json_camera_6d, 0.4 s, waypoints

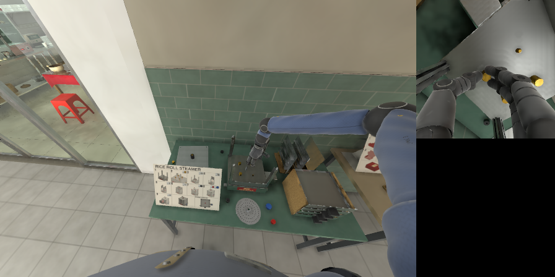R 333 181 1039, 0 70 71, -72 50 -49, 6, tips 0 -18 176, 15 7 178, -15 14 178. Base. Camera 977, 0 -70 -72
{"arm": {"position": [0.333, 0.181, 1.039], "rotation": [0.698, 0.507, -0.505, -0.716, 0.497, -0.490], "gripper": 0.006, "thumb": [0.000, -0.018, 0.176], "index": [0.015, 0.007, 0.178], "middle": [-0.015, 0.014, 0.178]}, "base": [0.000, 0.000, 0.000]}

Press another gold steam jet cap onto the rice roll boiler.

{"arm": {"position": [0.332, 0.183, 1.042], "rotation": [0.698, 0.508, -0.505, -0.716, 0.498, -0.489], "gripper": 0.000, "thumb": [0.000, -0.006, 0.172], "index": [0.015, 0.005, 0.176], "middle": [-0.015, -0.001, 0.171]}, "base": [0.000, 0.000, 0.001]}
